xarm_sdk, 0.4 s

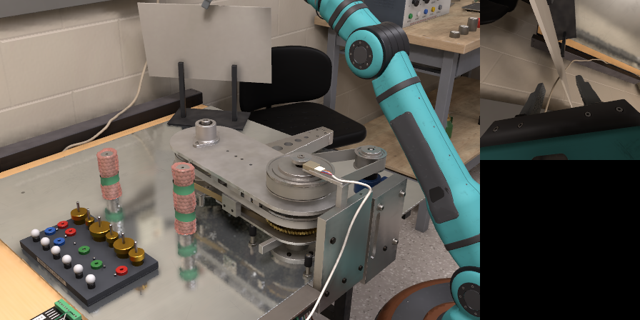R 587 -845 411, 39 -34 -85, 36 91 -20, 60. Base. Camera 778 882 730, -15 -88 -45, -99 16 0
arm.set_servo_cartesian([587.4, -844.7, 410.5, -166.6, 28.7, 165.0])
arm.set_gripper_position(464)
base.move(0.0, 0.0, 0.0)

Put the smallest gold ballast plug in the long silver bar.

arm.set_servo_cartesian([580.7, -786.6, 411.0, -169.9, 22.7, 146.3])
base.move(-0.1, -0.2, 0.0)
